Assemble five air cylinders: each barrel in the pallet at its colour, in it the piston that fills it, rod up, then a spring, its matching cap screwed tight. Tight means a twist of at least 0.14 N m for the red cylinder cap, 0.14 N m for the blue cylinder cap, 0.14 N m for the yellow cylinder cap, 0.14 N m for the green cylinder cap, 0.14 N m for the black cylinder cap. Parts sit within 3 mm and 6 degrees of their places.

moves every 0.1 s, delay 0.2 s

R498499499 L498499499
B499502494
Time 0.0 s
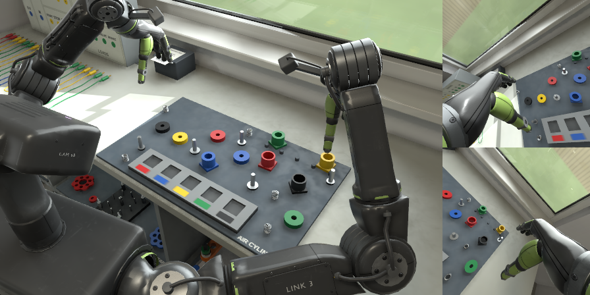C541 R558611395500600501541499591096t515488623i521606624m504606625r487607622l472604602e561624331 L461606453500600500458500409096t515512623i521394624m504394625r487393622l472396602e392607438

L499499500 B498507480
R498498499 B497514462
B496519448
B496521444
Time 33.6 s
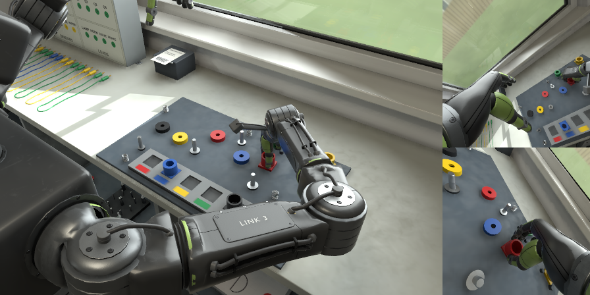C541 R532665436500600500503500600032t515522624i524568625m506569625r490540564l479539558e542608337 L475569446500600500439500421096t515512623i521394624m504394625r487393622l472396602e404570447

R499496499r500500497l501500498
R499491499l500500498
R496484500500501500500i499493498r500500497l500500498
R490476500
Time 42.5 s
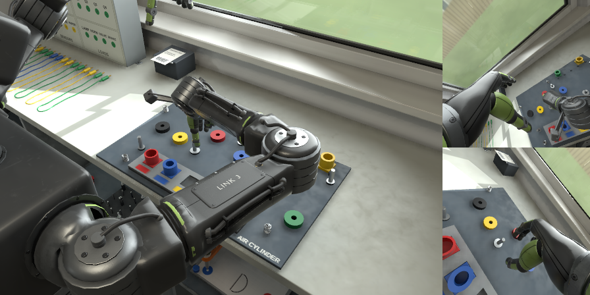C541 R492653447500600502520499598051t515514624i524580626m506580625r490540566l478539559e531601359 L475569446500600500439500421096t515512623i521394624m504394625r487393622l472396602e404570447

R552499511499503500500
R551499511500503499500
R550499511500503499500
R551500511500503500500
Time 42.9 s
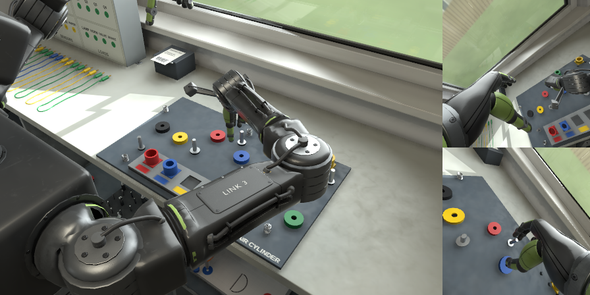C541 R515653452500600501525500597051t515514624i524580626m506580625r490540566l478539559e533601355 L475569446500600500439500421096t515512623i521394624m504394625r487393622l472396602e404570447

R548501510500503500500
R541504509
R531505507500501499500
R519507504
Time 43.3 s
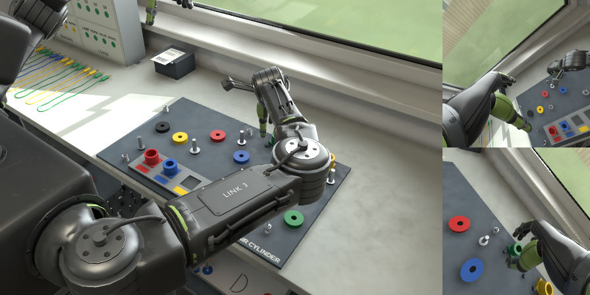C541 R536654457499600500528500596051t515514624i524580626m506580625r490540566l478539559e532603357 L475569446500600500439500421096t515512623i521394624m504394625r487393622l472396602e404570447

R508508501
R502506499
R500502499
hold
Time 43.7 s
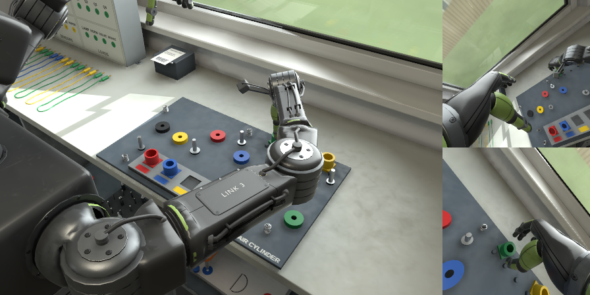C541 R542657458500600500529500596051t515514624i524580626m506580625r490540566l478539559e530605359 L475569446500600500439500421096t515512623i521394624m504394625r487393622l472396602e404570447

R499499499500501500500
hold
hold
hold
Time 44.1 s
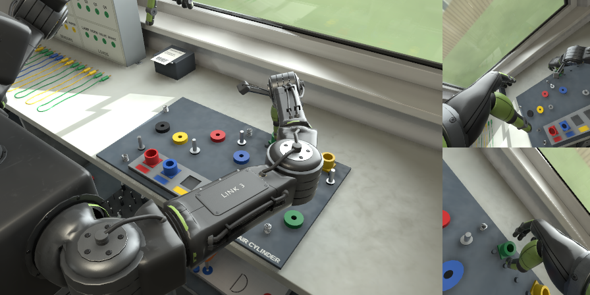C541 R542658458500600500530500596051t515514624i524580626m506580625r490540566l478539559e530606359 L475569446500600500439500421096t515512623i521394624m504394625r487393622l472396602e404570447

hold
R498498499
hold
hold
R499499499
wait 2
R499502499
R499505500
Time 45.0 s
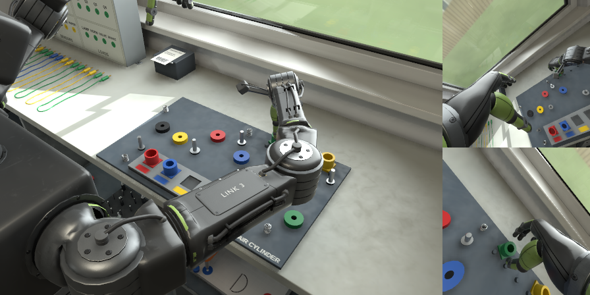C541 R541658458500600500530500596051t515514624i524580626m506580625r490540566l478539559e530605359 L475569446500600500439500421096t515512623i521394624m504394625r487393622l472396602e404570447

R500511500
R500514499e497505503
R499513499
R499508499
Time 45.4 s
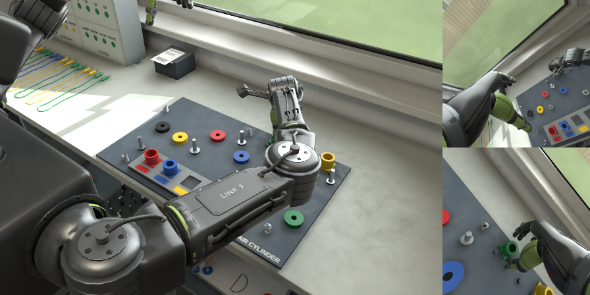C541 R542662459500600500530500596051t515514624i524580626m506580625r490540566l478539559e530607359 L475569446500600500439500421096t515512623i521394624m504394625r487393622l472396602e404570447

R499505498
R499501499
R499500499
hold
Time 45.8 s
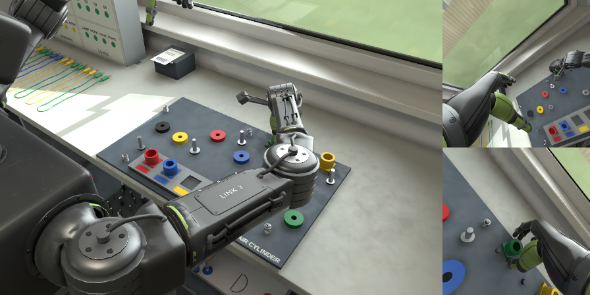C541 R542665459500600500530500596051t515514624i524580626m506580625r490540566l478539559e529609360 L475569446500600500439500421096t515512623i521394624m504394625r487393622l472396602e404570447

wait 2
Rt500505500i500495500m500495500
hold
Rt500505500i500495500m500495500
Rt500504500i500494500m500495500
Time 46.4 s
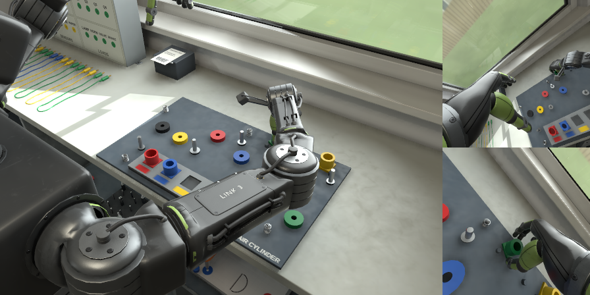C541 R542665459500600500530500596047t515516624i524578626m506577625r490540566l478539559e529609360 L475569446500600500439500421096t515512623i521394624m504394625r487393622l472396602e404570447

Rt500504500i500494500m500495500
Ri500494500m500495500
Rt500504500i500494500m500495500
Rt500501500i500494500m500499500
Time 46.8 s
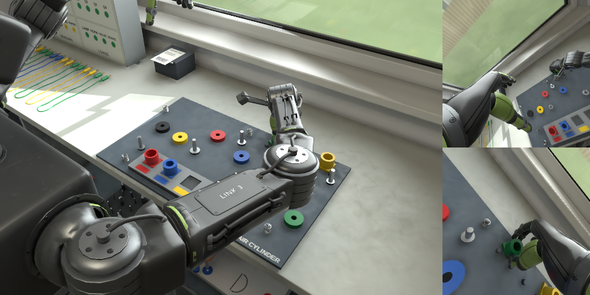C541 R542665459500600500530500596035t515521624i524571626m506571625r490540566l478539559e529609360 L475569446500600500439500421096t515512623i521394624m504394625r487393622l472396602e404570447

Ri500498499m500499499
Rt500507499i499497499m500497499r500500499l501500499
Rt501512498i499496499m500495499r500500497l501500497
Rt501509498i499497499m500497499
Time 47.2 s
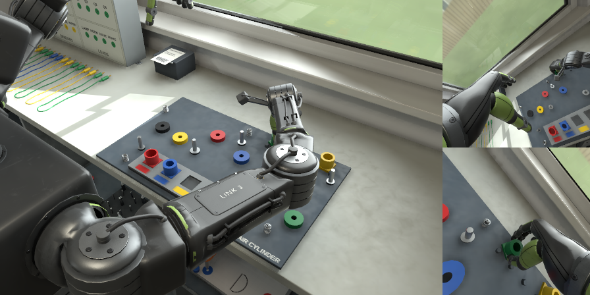C541 R542665459500600500530500596033t515520625i524568626m506569625r490540566l478539559e529609360 L475569446500600500439500421096t515512623i521394624m504394625r487393622l472396602e404570447

Rt501509499i500495499m500495499r500500497
R499496499r500500497l500500498
R499492499i499494499l500500498
R496486495500499500500t500510498r500500497l500501498
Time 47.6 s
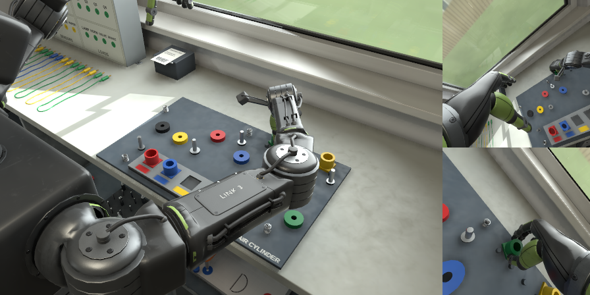C541 R542665459500600500530500596031t515522624i524568626m506569625r490540563l479539556e529609360 L475569446500600500439500421096t515512623i521394624m504394625r487393622l472396602e404570447

R490480489500497500500r500500497l501501498
R483479480500495500500l500501498
R474482471500494500500t501511498m500495498r500501497l500501498
R469488464500493500500t501512498i499494499m500494498e518492471
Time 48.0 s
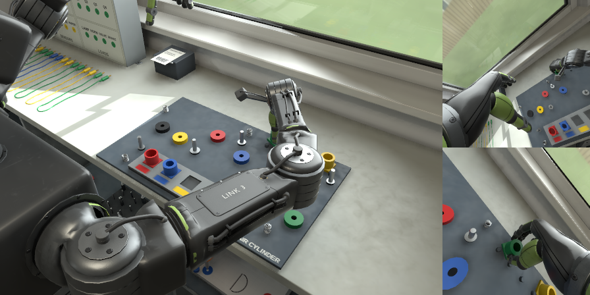C541 R540661457500600500528500596031t515522625i524568626m506569626r490540560l479540554e532606357 L475569446500600500439500421096t515512623i521394624m504394625r487393622l472396602e404570447

R466491462500492500500t501512497i499494498l500501499e516492470
R465495461500491501500r500501499l500501499e513494473
R465497461499490501500e511499473
R465498461499490501500e509501475
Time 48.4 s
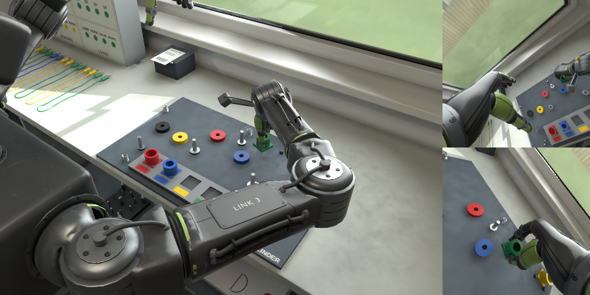C541 R525655441501600501516499599031t515522624i524567626m506568626r490541557l478542551e541602341 L475569446500600500439500421096t515512623i521394624m504394625r487393622l472396602e404570447

R464499461499490501500r499501499e507501478
R465500461499491500500e506500479
R465500461500491500500e504500482
R466502463500492501500e503501484
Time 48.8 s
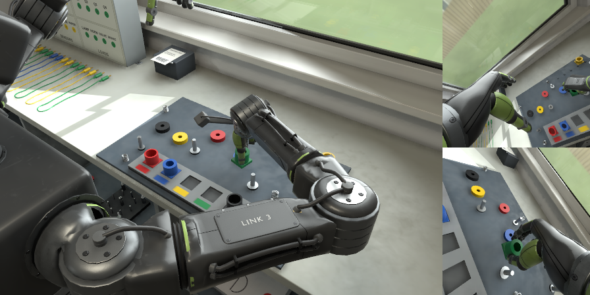C541 R510654424500600500501500600031t515522624i524567625m506568626r490542556l478542551e544602330 L475569446500600500439500421096t515512623i521394624m504394625r487393622l472396602e404570447

R469506466499494501500
R477508475499495500500
R486511485
R493509493
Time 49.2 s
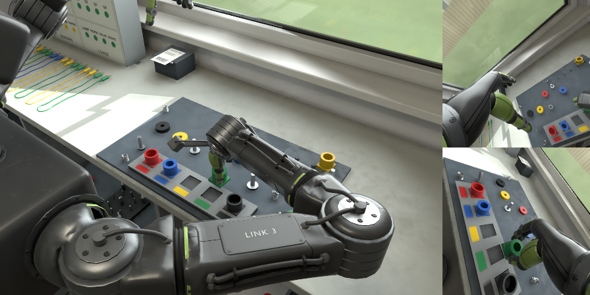C541 R496657409500600501491499600031t515522624i524567625m506568626r490542556l478542551e546603324 L475569446500600500439500421096t515512623i521394624m504394625r487393622l472396602e404570447

R497506497500499501500
hold
R499501500
R499500500
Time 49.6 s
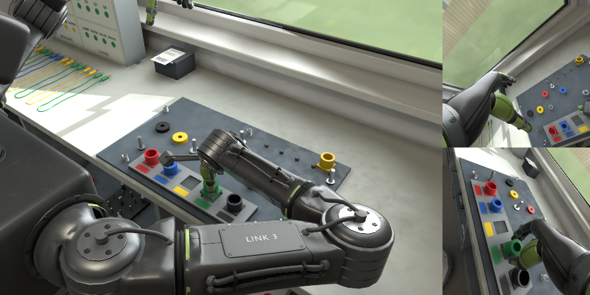C541 R494660406500600500489500599031t515522624i524567625m506568626r490542556l478542551e546605323 L475569446500600500439500421096t515512623i521394624m504394625r487393622l472396602e404570447

hold
hold
hold
R499500500500500498500
R499501501500500496500
